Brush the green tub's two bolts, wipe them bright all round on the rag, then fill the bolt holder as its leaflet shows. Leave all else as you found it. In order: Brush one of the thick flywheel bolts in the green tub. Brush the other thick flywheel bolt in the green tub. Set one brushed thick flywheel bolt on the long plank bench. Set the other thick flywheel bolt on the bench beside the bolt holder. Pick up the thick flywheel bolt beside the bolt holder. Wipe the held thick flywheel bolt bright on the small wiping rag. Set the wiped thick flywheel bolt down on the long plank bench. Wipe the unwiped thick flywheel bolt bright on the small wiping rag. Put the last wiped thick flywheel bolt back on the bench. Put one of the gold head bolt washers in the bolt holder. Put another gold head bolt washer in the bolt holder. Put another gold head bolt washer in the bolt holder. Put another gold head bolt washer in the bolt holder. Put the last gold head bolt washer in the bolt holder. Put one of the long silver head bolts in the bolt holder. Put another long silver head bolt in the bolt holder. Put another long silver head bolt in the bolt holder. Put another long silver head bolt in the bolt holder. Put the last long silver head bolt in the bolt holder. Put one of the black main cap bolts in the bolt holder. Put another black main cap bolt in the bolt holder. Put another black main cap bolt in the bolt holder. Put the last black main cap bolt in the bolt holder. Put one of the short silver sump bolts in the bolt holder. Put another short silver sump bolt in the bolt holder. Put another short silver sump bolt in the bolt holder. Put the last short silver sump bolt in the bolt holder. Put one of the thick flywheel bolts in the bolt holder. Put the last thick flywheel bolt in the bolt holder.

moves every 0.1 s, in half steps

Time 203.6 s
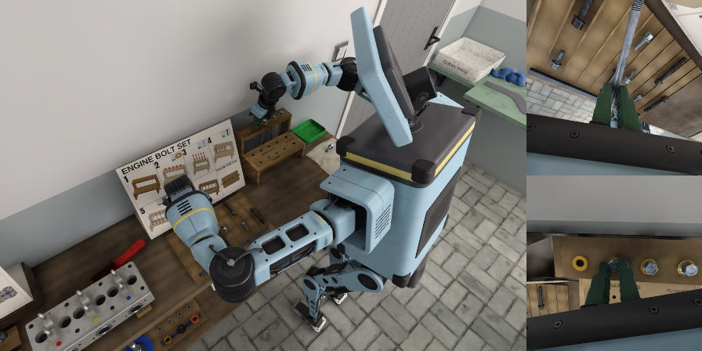C550 R505701482476596515557502582013e591650503 L470726382530595508534482592009e495665314

R503498501 L567450601501446461500
R499482498 L565448602501446463500
R500466489497502503505 L565448602503446463500
R509454454489508517500e518476515 L563446603503446463500
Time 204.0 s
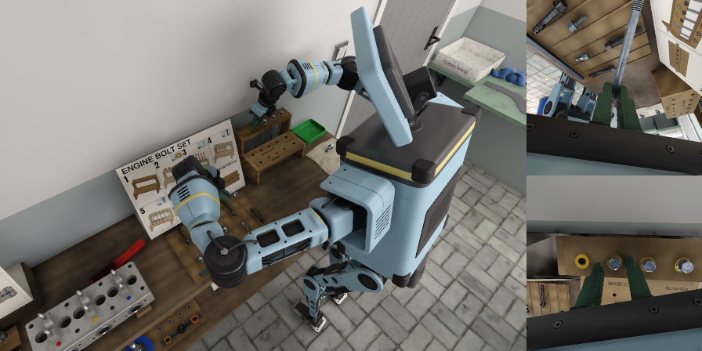C550 R506698482475596514558503582030e591648503 L484715405548584525489478597009e491667322

R515450420482514532500e529478528 L561448603501446461500
R520450397475518541500e529488528 L561448601501448463500e488498526
R521456388472520544500 L555452593503452467500
R522454385472520544500 L537462567502464476500
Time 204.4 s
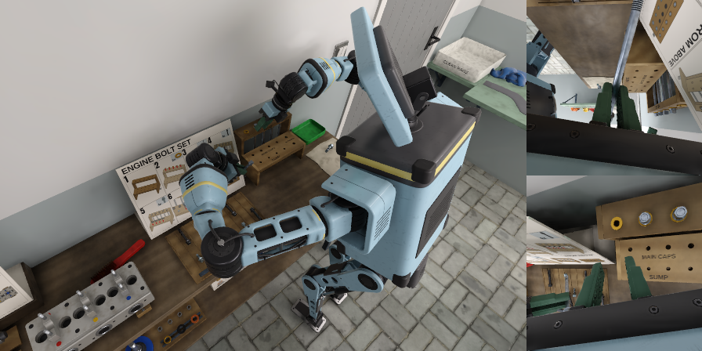C550 R510687461450586504562533571030e597645508 L497704426555570546448485584009e489667327

R520460386471518543500 L524480542502476482500
R508476399475516537500 L510490522
R495498417481512528500 L503496508501496497500
R485516448491506516500e474518475
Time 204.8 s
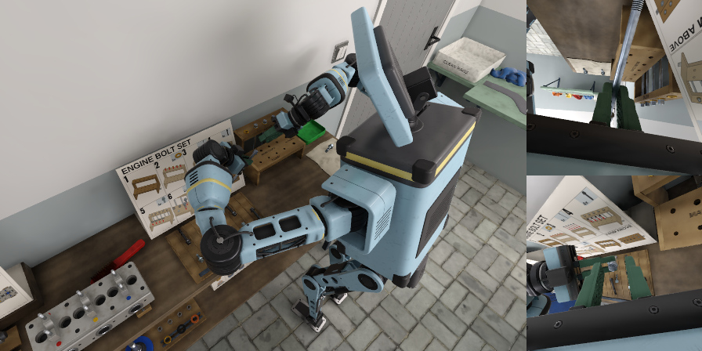C550 R512682439428569497557561555030e594649506 L500701432555565553438489578009e488668329

R480526475498502505500e480512482
R486518492
hold
hold
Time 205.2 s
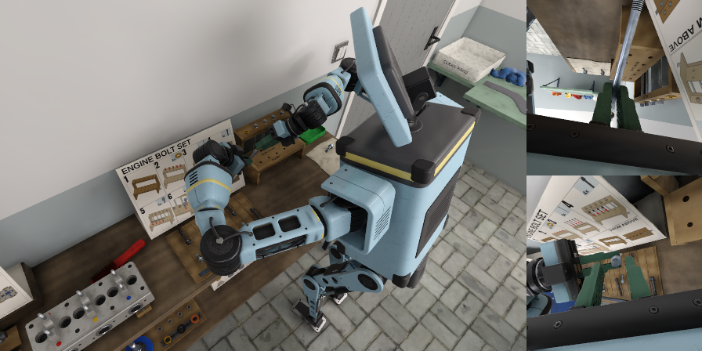C550 R509686436427568496556563554030e591650503 L500701432555565553438489578009e488668328

hold
R494510500
R485520499
R483522495
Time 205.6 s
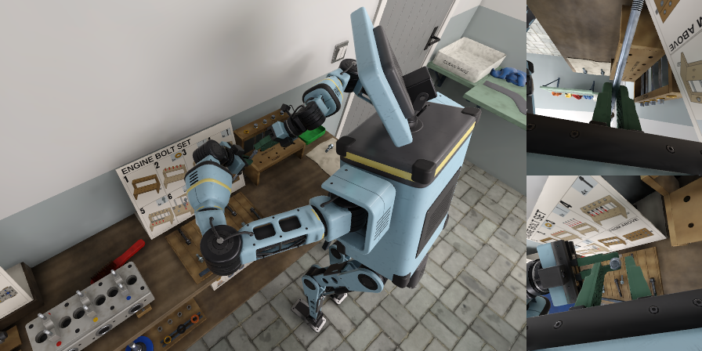C550 R508688436427568497556563554030e590652503 L500701432555565553438489578009e488668328

R486518492
R493512494
hold
hold
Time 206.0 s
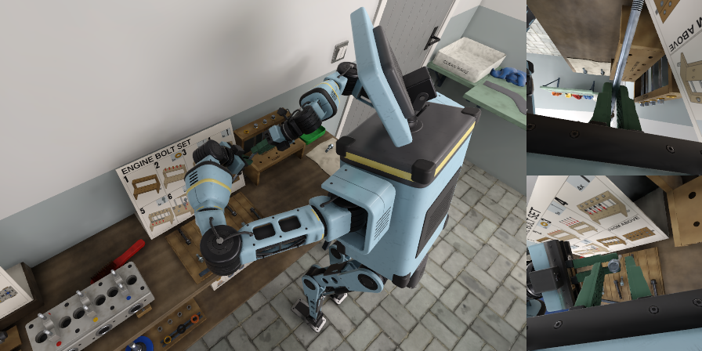C550 R506690435427568496556563554030e589654501 L500701432555565553438489578009e488668328

R500500500500500500470
hold
hold
hold
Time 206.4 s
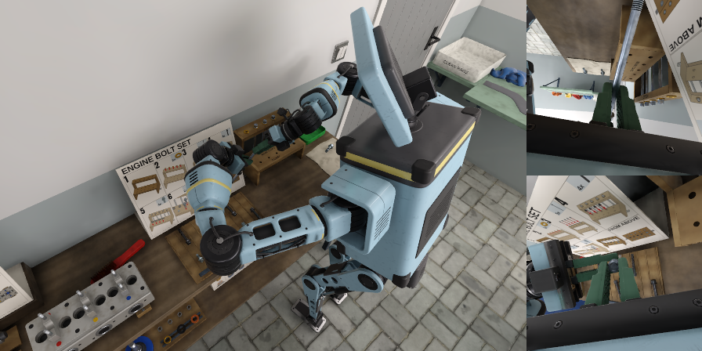C550 R506690435427568496556563554013e589654501 L500701432555565553438489578009e488668328

hold
hold
L500500500500500500517
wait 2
R500498500
